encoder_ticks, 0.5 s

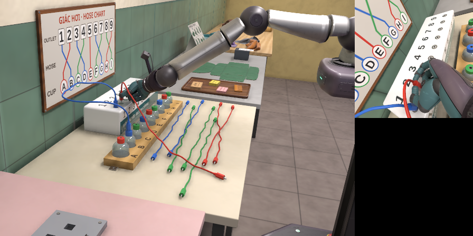R joints -11 87 9 39 85 -35 11, 877 107 130, 83 28 -48, 19 -95 -24, 1, tips 13 35 106, 19 57 107, 6 46 62, -11 43 55, -22 42 50. Torso joints 794. Base. Camera 368 1385 566, 19 -92 -35, -97 -23 6
1921,3035,2152,2495,3017,1647,2177,1,13,35,106,19,57,107,6,46,62,-11,43,55,-22,42,50,794,0,0,2048

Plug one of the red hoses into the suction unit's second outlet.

1920,3048,2152,2482,3016,1648,2178,0,17,45,101,21,48,102,6,46,62,-11,44,55,-21,42,50,794,0,0,2048
